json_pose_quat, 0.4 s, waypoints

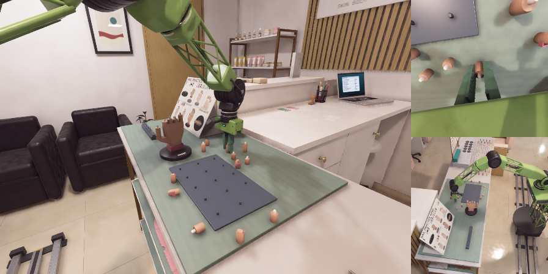R 1053 118 23, 0 0 -100, 10 100 0, 17. Base. Camera 525 -340 362, 61 70 -37, 74 -67 -3
{"arm": {"position": [1.053, 0.118, 0.023], "rotation": [0.001, -0.049, -0.999, -0.001], "gripper": 0.017}, "base": [0.000, 0.000, 0.000]}

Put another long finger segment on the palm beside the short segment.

{"arm": {"position": [0.984, 0.183, 0.144], "gripper": 0.000}}
